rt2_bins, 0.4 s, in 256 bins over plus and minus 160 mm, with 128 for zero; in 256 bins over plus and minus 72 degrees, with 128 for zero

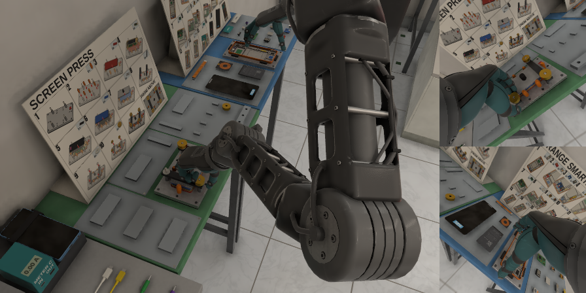R 158 -339 91, 0 0 -100, 100 0 0, 96, tips 15 -12 123, 21 106 124, 4 106 125, -13 107 122. L 238 218 57, 0 0 -100, -96 28 0, 36, tips 14 -21 125, 23 -71 125, 7 -72 125, -10 -40 66. Base. Camera 83 781 801, 13 -67 -73, -98 -21 2

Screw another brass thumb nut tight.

0 128 128 128 128 128 128 0 128 128 128 128 128 128 128 128 128 128 128 128 128 128 128 128 128 149 168 128 128 128 128 128 128 128 129 128 128 128 128 128 128 128
